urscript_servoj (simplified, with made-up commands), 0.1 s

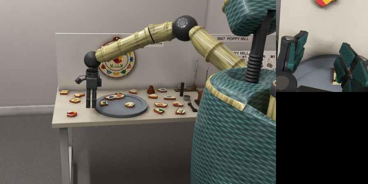R joints 119 -5 42 68 -37 -61 -18, 853 172 61, 1 5 -100, 90 -44 -1, 62. Torso joints 487. Base. Camera -505 822 711, 76 -53 -36, -56 -83 4
servoj([2.0768, -0.0944, 0.7397, 1.1883, -0.6433, -1.0645, -0.3058])
rq_move(114)
set_torso([0.487])
set_base([0.000, 0.000, 0.0000])

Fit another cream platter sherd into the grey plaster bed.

servoj([2.0165, -0.2007, 0.7495, 1.0098, -0.6342, -1.1546, -0.2994])
set_base([0.000, 0.000, 0.0006])
